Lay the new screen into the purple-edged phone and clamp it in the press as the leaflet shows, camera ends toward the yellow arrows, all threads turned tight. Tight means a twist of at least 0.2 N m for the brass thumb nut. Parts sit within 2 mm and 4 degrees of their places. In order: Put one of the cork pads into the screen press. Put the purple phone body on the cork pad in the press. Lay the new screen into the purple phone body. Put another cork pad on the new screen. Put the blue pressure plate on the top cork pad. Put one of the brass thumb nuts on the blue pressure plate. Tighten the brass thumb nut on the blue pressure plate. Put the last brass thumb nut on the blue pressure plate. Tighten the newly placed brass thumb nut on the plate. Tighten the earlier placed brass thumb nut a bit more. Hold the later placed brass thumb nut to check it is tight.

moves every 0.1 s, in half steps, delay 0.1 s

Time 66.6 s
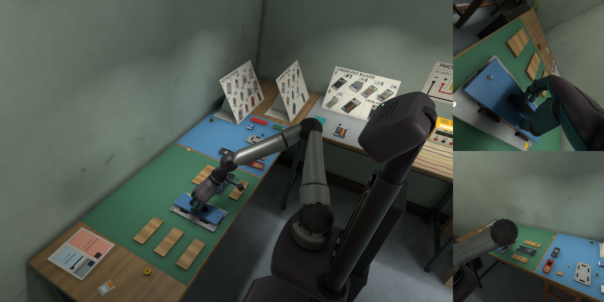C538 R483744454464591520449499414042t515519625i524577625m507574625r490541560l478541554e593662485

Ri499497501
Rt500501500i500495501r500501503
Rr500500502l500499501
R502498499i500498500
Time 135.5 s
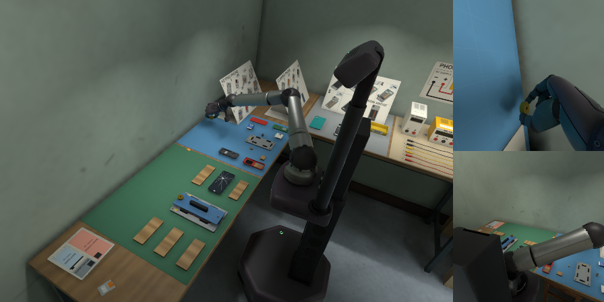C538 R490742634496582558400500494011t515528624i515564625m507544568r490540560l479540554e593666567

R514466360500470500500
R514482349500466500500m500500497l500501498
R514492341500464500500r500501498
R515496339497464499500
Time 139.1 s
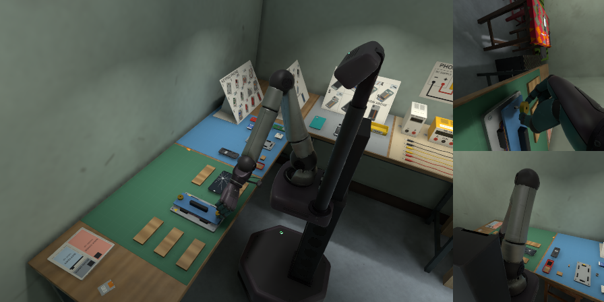C538 R505741442443582500500500400011t516528624i515564625m507545563r490543556l478542551e561623508

hold
R504498502
hold
hold
R504498502
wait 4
R501502502
R501504502
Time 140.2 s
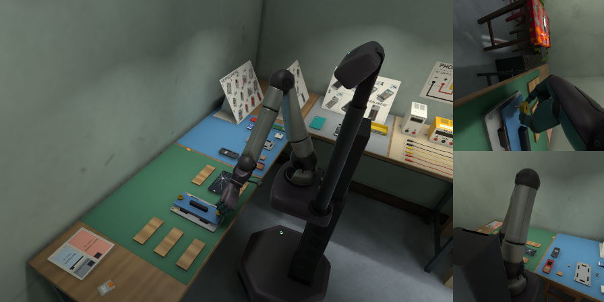C538 R505741442443582500500500400011t516528624i515564625m507545563r490543556l478542551e561623508

R501508502
R501512502
R501514502
R501512502
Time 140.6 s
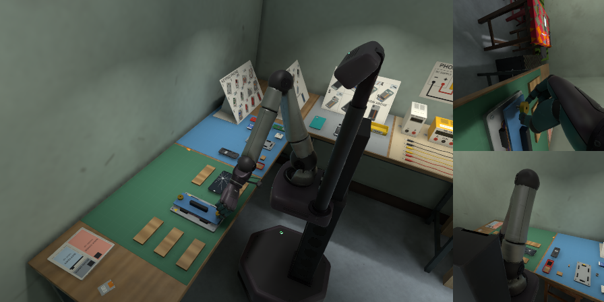C538 R505742442443582500500500400011t516528624i515564625m507545563r490543556l478542551e559624507

hold
R504502502
hold
hold
Rt501512497i502487496
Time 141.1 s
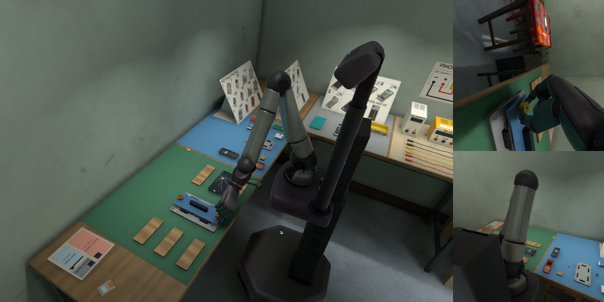C538 R505744442443582500500500400012t515528624i515565625m507545563r490543556l478542551e558624507

Rt501504499i501495499
Rt500499500i500501500
Rt500497500i500503500
Rt500495500i500504500
Rt500494500i500506500m500499505r500498503l500499501
Rm500498507r500498506l501498505
Ri500502500m499498507r500498506l500498504
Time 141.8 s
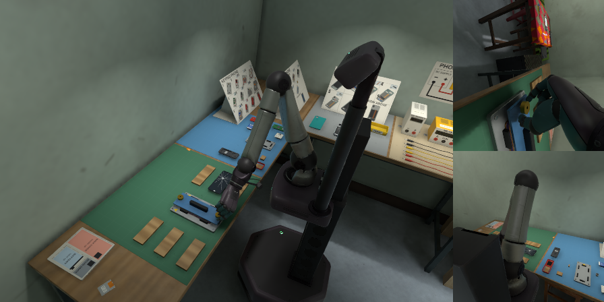C538 R505744443443582500500500400020t515523624i515571625m507544566r490541558l478541552e558624507

Rm499500506r500500503l501499506
R503500498500492493500r500500502
R502500499500482484500t500500501m500500502r500500502l501499504
R499498503501476478500m500500502r500500502l500500502
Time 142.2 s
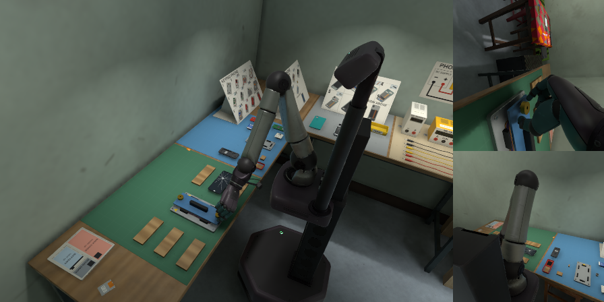C538 R505744442445583499502501400022t515521624i515573625m506543573r490540563l479540558e556627513

R492492507501474478500r500500502l500500501e454652704
R489488509501474478500m500501501r500500502e457674680
R490490506502472476500e457672638
R495492503505468472500e454654589
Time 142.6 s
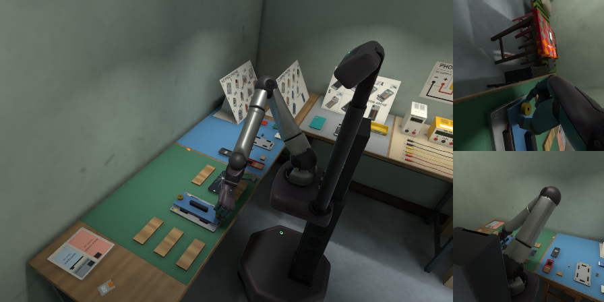C538 R505744442456590493517501401022t515521625i515573625m506543574r490540566l478539560e549652543

R497496502508464470500e448630546
R497496499512460465500
R497498499515454461500
R496498498520446458500
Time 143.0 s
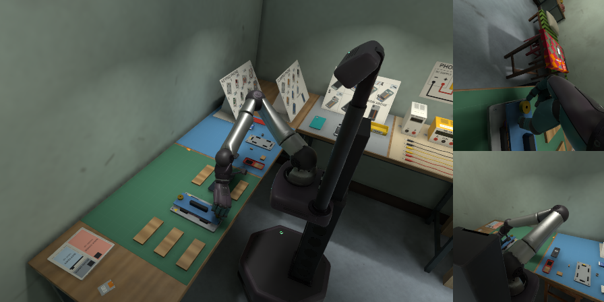C538 R504744443475596490537501407022t515521625i515573625m506544574r490540566l479539560e540671548

R495498496524436458500
R497498495524420470500
R501498497518410483500
R502498499509428492500
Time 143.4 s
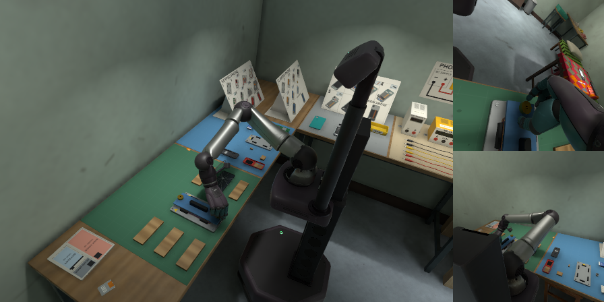C538 R504744442496600496564500423022t515521625i515573625m506544574r490540566l479539560e528677539

R503498501505456497500
Re487508482
hold
hold
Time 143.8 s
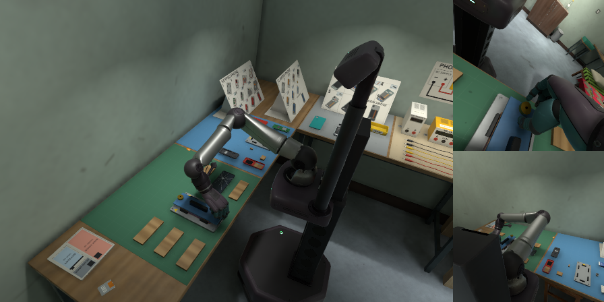C538 R504744442500600500585500448022t515521625i515573625m506544574r490540566l479539560e522680530

R503500501500500500500
hold
Re502484496
Re507448484
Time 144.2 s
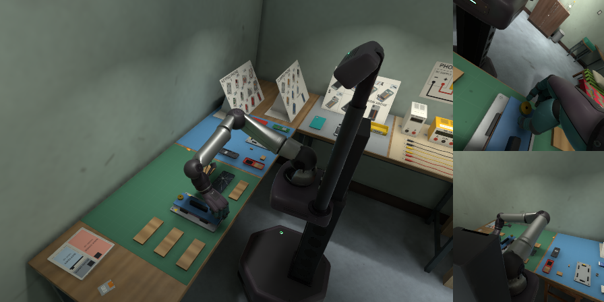C538 R504744442500600500585500448022t515521625i515573625m506544574r490540566l479539560e521680529

Re513416471
Re518400459
Re521398449
Re524402442
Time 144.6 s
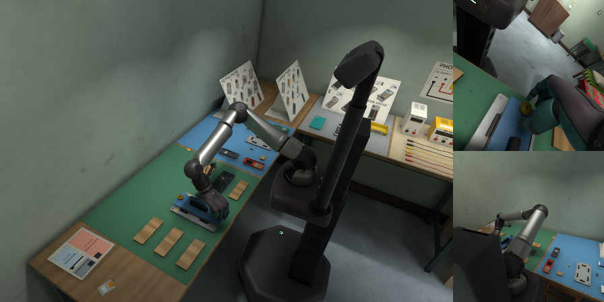C538 R504744442500600500585500448022t515521625i515573625m506544574r490540566l479539560e524665524

Re526408437
Re525416432
Re525424428
Re524430426
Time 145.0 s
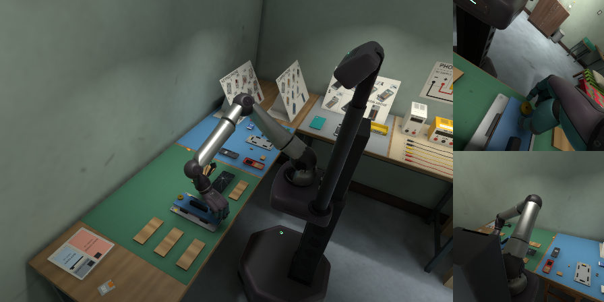C538 R504744442500600500585500448022t515521625i515573625m506544574r490540566l479539560e527654516

Re525438423
Re526446420
Re521458432
hold
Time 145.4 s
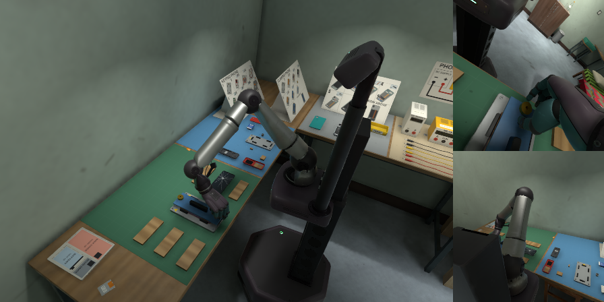C538 R504744442500600500585500448022t515521625i515573625m506544574r490540566l479539560e532641500

hold
R501498502
hold
hold
hold
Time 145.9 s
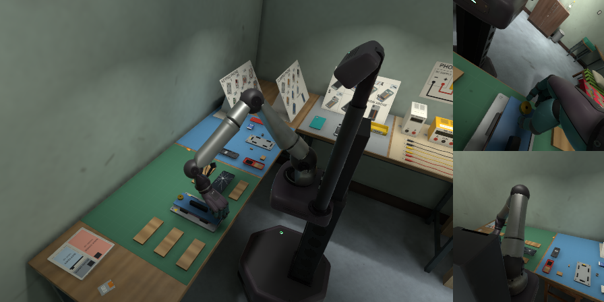C538 R504744442500600500585500448021t515522625i515572625m506544574r490540566l479539560e533639498

Rt500501500i500498500
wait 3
R503498501500502500500t500503500i500497500
Rt500506500i500495500
R504500502500504500500i500495500
R504500502500510500500t500506500i500495500
R503500501500548500500t500501500i500495500
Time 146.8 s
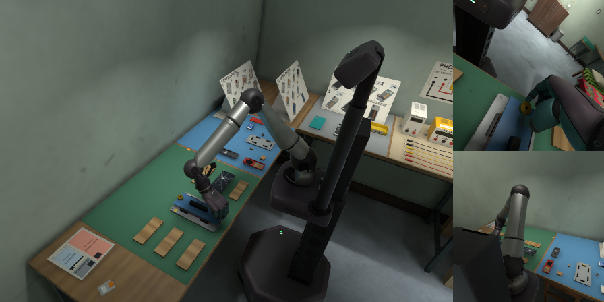C538 R504744442500600500585500447014t515527625i515567626m506544574r490540566l479539560e533639498

R503498501500588500500t500502499i500498499
R503498501500616500500t501509498i501492498m500500499r500500499l500500499e566450526
R502498503500624500500t503516496i502487496m500500497r500500497l501500497
R501498502500620500500t503519494i502484495
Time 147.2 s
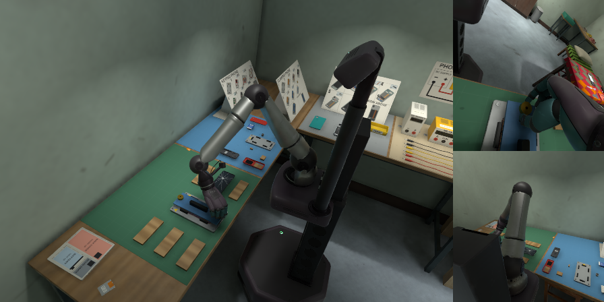C538 R504744442500600500559500419012t514527625i515565625m506544574r490540566l478539559e539635502

R501498502500614500500m500500497r500500497l501501497
R501498502500606500500t503518495i502484495m500500497r500500497l501500498
R503498501499600503500t503518495m500500497l500500498
R504498502499592503500m500500497r500500497l500500498
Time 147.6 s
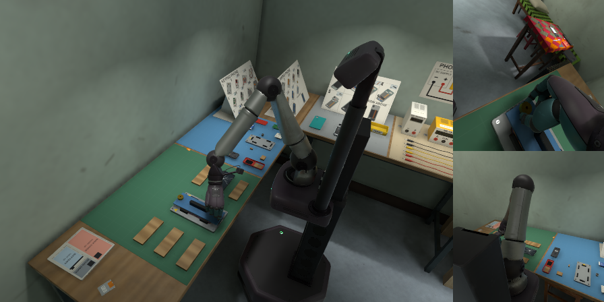C538 R504744442501600500489500401010t514529624i515563625m506544569r490540561l479540555e552626503

R502498503501588502500
R502498503500586500500m500500497r500501497l500501498
R502498503500586500500
R504498502500590500500m500500497r500501498l500501498e514492496
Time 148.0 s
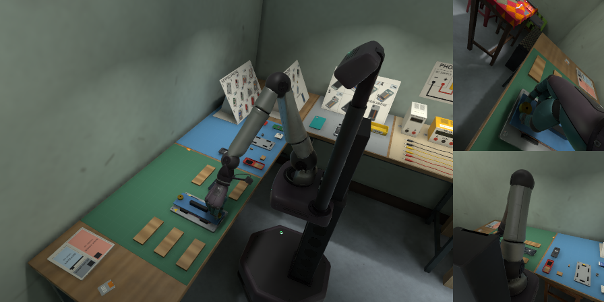C538 R504744442500600500442500419010t514529624i515563625m506544566r490541558l479540553e558623502

R504498502501594502500
R504498502501600502500
R504498502501602502500t504519494m500501499r500501499l500501499
R504498502501600502500
